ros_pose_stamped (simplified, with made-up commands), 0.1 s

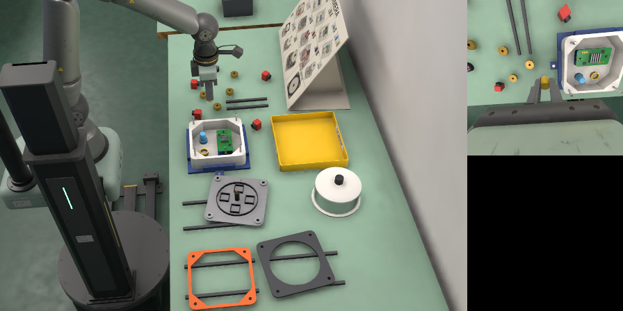R 94 -395 905, 0 0 -100, -100 -1 0, 17. Base. Camera -1079 -398 1912, 67 -3 -74, -8 -100 -3
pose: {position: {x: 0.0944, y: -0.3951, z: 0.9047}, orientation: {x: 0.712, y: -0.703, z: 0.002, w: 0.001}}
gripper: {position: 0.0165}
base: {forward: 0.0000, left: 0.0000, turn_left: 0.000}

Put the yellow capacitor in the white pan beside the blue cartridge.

pose: {position: {x: 0.0443, y: -0.3851, z: 0.9106}, orientation: {x: 0.711, y: -0.703, z: 0.000, w: 0.002}}
gripper: {position: 0.0000}
